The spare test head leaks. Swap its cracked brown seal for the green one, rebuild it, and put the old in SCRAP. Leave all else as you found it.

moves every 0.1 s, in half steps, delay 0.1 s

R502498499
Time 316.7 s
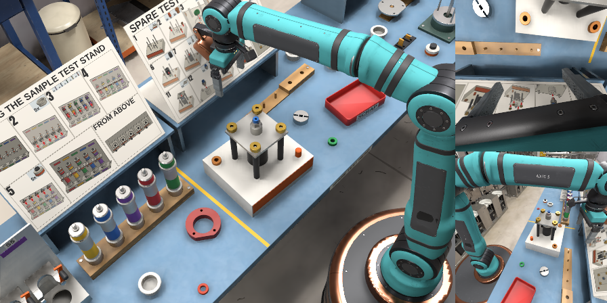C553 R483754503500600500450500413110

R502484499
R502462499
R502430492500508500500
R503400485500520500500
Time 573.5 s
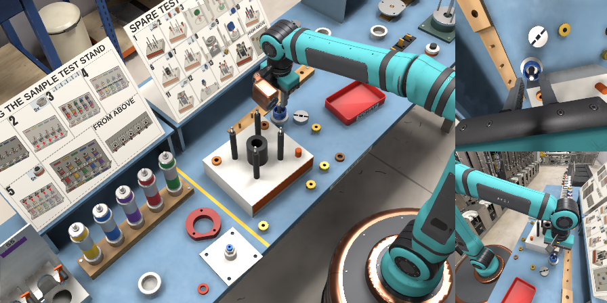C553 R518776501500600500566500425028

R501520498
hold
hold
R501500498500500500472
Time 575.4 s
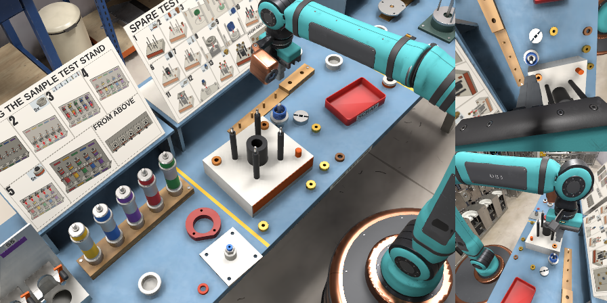C553 R518747500500600500566500425000

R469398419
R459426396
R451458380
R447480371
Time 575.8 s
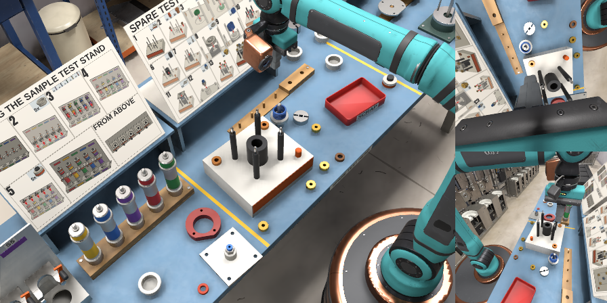C553 R513730490500600501566500425000

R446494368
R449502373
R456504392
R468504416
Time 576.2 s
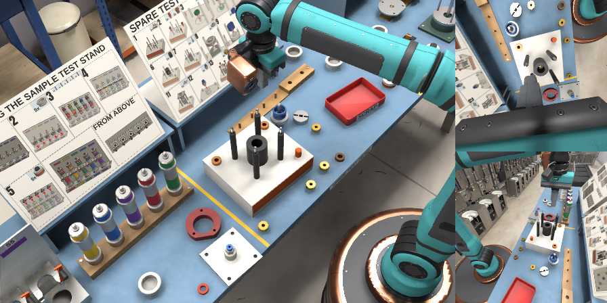C553 R505727469501600501566500425000

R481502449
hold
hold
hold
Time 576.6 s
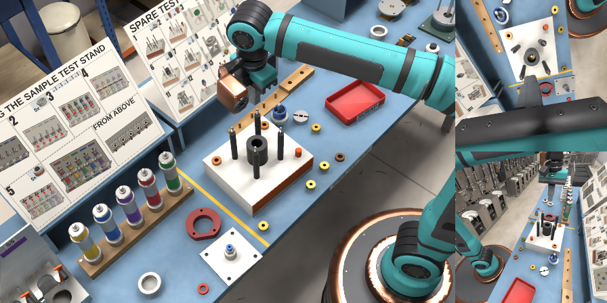C553 R500728459501600501566500425000

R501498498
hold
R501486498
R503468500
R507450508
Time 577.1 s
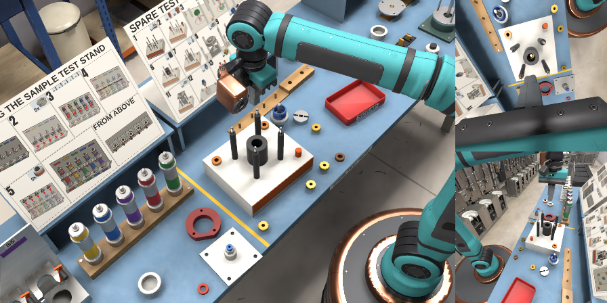C553 R500727458501600500566500425000

R512446520
R518468538499500502528
R525508557
R533548573500500500500
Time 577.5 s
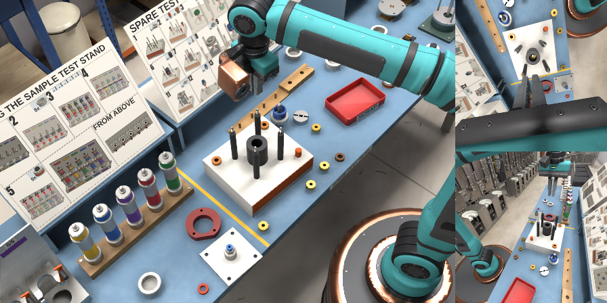C553 R502720462500600500566500425017

R538578583
R539592588
R541598589
R540600590
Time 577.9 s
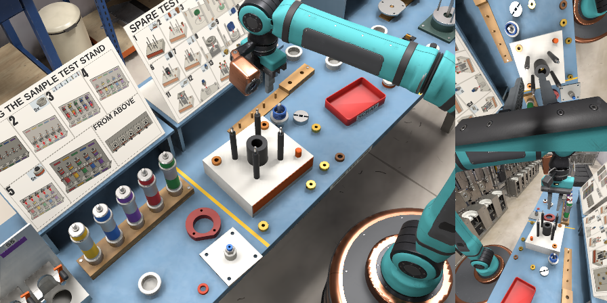C553 R507732475500600500566500425028

R541600588
R540602587
R540604584
R535610575
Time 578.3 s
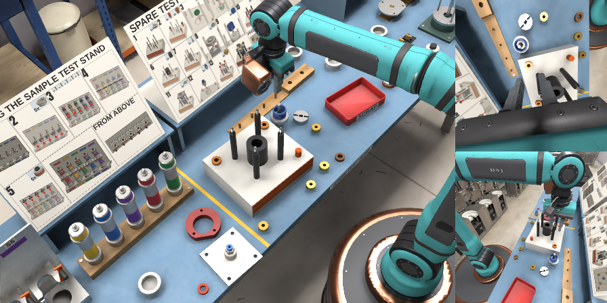C553 R513749490500600499566500425028

R528616561
R520610543
R513592525
R506564511
